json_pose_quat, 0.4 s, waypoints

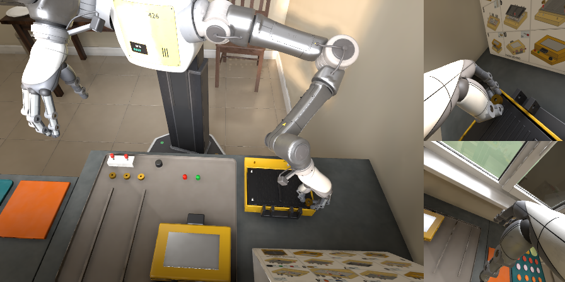R 561 37 442, 0 0 -100, 100 0 0, 104, tips 9 -10 133, 25 112 135, 7 113 135, -11 113 131. L 400 655 66, 0 1 -100, -15 -99 -1, 18, tips 16 -32 134, 26 -66 135, 7 -67 135, -11 -44 68. Base. Camera 856 468 836, -61 -20 -77, -30 95 0
{"right": {"position": [0.561, 0.037, 0.442], "rotation": [0.000, -0.707, -0.707, 0.001], "gripper": 0.104, "thumb": [0.009, -0.010, 0.133], "index": [0.025, 0.112, 0.135], "middle": [0.007, 0.113, 0.135], "ring": [-0.011, 0.113, 0.131]}, "left": {"position": [0.400, 0.655, 0.066], "rotation": [0.004, -0.997, 0.076, 0.003], "gripper": 0.018, "thumb": [0.016, -0.032, 0.134], "index": [0.026, -0.066, 0.135], "middle": [0.007, -0.067, 0.135], "ring": [-0.011, -0.044, 0.068]}, "base": [0.000, 0.000, 0.000]}

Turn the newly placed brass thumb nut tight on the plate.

{"right": {"position": [0.561, 0.038, 0.442]}, "left": {"position": [0.400, 0.656, 0.066], "rotation": [0.001, -0.856, 0.518, -0.001], "gripper": 0.003, "thumb": [0.016, -0.038, 0.133], "index": [0.025, -0.064, 0.136], "middle": [0.007, -0.064, 0.134], "ring": [-0.011, -0.044, 0.065]}}
